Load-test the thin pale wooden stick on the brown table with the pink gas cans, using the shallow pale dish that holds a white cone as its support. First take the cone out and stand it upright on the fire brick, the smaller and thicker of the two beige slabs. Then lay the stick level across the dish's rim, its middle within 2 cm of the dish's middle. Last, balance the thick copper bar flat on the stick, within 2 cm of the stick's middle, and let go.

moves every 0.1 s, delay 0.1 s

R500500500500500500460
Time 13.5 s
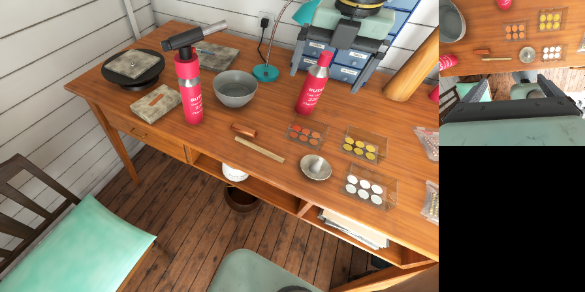C553 R553565340500600500588500452110e547519251

R502505498501499499460
R505514496503498499460
R509525492506497498483
R513535489508496496500
R515542486510495495500
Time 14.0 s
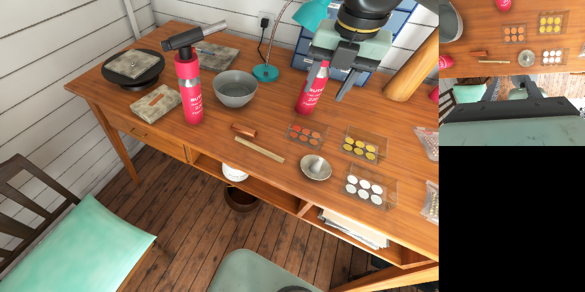C553 R556573338503600506589500455053e547519246

R517547485511494495500
R518549484511494495500
R518549485511494496500
R517547485511494496500
R516545485511494496500
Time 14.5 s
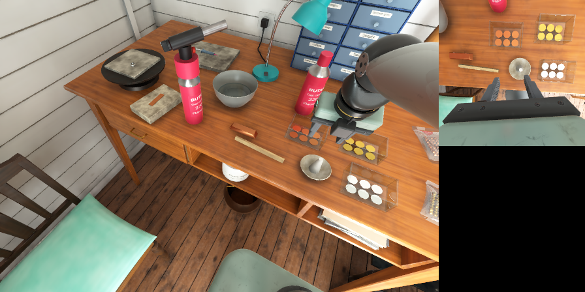C553 R566600330509596527594501466053e547519229

R513537488509495496500
R510527491507497497500
R506517495505498499500
R503507497
R501502499
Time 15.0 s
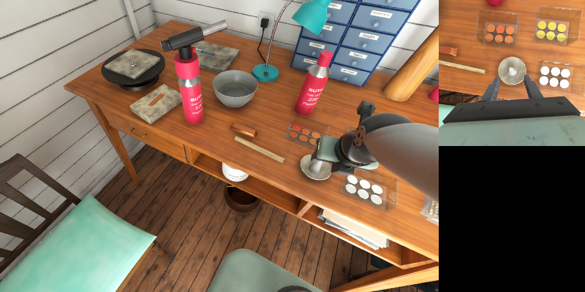C553 R571615324511591541596500472053e547520223

R500500500
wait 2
R500501501
R501507504
R501514507
R502522510
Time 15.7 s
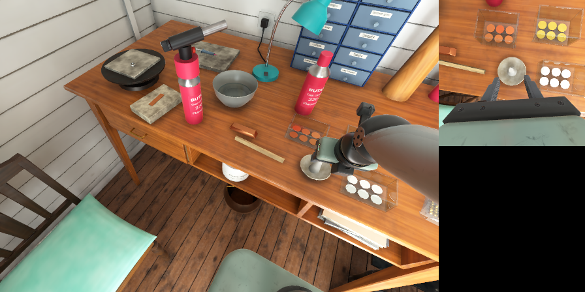C553 R572617325511591541596500472053e548519224

R503526512
R503524511
R502517508
R501510504
R500505502
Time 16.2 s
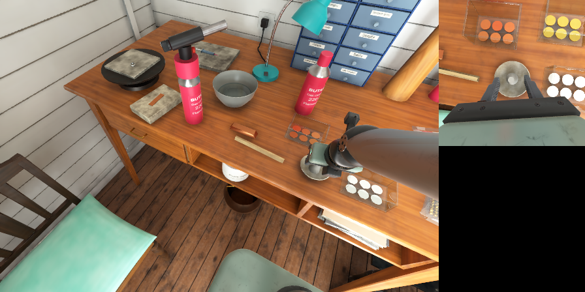C553 R573629331511591540596500472053e548518239

hold
hold
hold
R500500500500500500460
R500500500500500500460
R500500500500500500460
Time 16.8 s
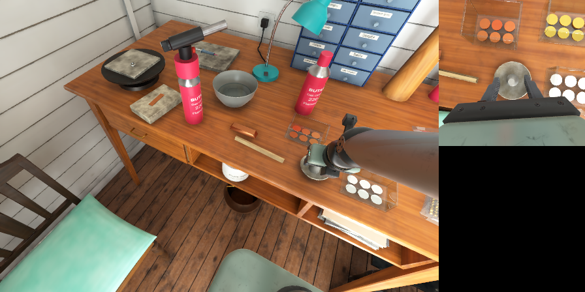C553 R573630331511591541596500472044e549518240

R500500500500500500490
R500494500500500500490
R500484500500500500490
R497474501
R490467503500499500500
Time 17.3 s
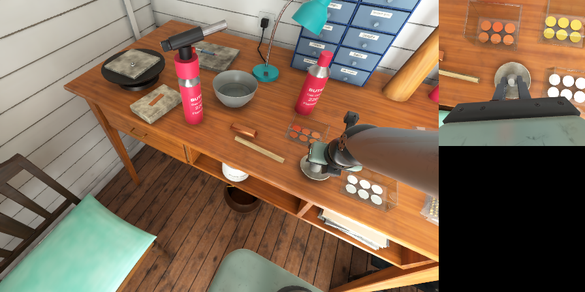C553 R573627331511591541596500472022e548518238

R476471507500498500500
R460483512500497500500
R450493516500496500500
R445497516500496500500
R442499517500496500500
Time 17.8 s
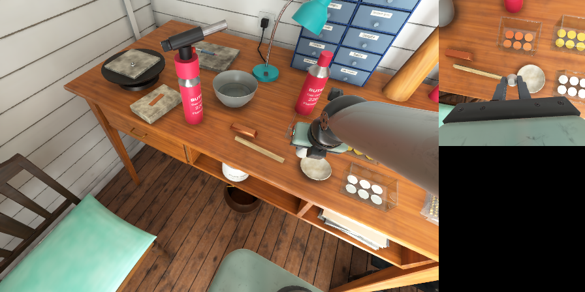C553 R557615336510591541597500476022e547518232

R442500517500495500500
R443500517500495501500
R442499517500495501500
R442500518500495500500
R442500519501495500500
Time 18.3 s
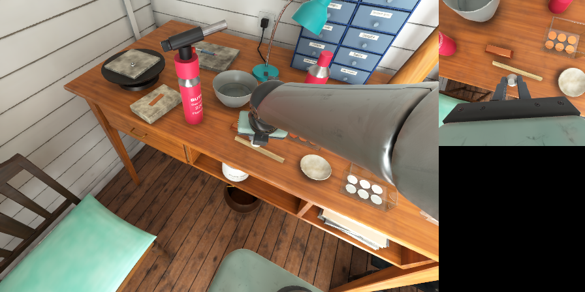C553 R525614346507591541599500485022e544519245

R443499518500496501500
R443499518500496501500
R443500519501495500500e480509532
R443500520501495500500
R443499520500495500500
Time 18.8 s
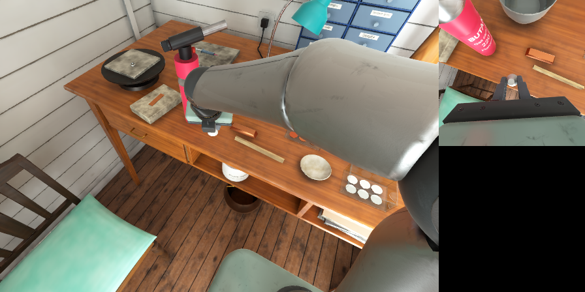C553 R493614356503591542600500493022e536522263

R445499521500495501500
R445499522500495501500
R445499522501496500500
R446500525501496500500
R448500527500495501500
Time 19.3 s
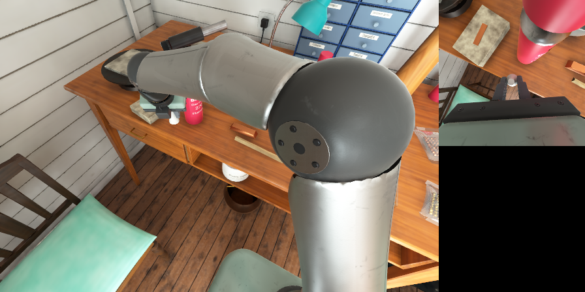C553 R462614368500591542600499502022e522533281

R455500531500496501500
R464500535501496500500
R474504534501497500500
R482508528501498501500
R489508519
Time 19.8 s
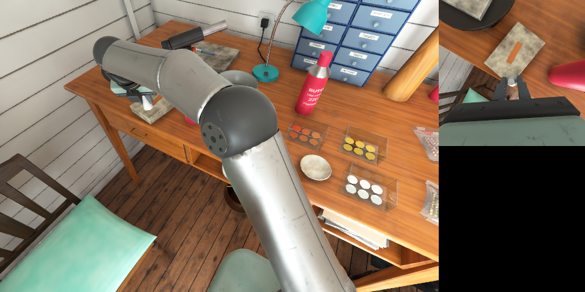C553 R439615385497591541600499509022e506552298

R496505509
R500502502
hold
R500500500
hold
